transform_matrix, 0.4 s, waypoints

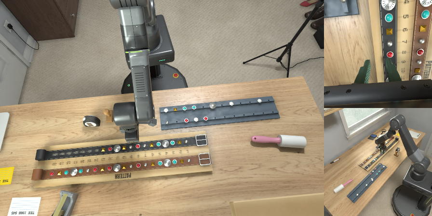R 567 -141 90, 0 0 -100, 99 -12 0, 33. Base. Camera 870 -47 928, -43 5 -90, 21 98 -5
matrix: 0.122 0.993 0.000 0.567 0.993 -0.122 -0.004 -0.141 -0.004 0.001 -1.000 0.090; gripper: 0.033
base: 0.000 0.000 0.000

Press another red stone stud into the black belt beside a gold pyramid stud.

matrix: 0.128 0.992 -0.003 0.559 0.992 -0.128 0.005 -0.041 0.005 -0.003 -1.000 0.090
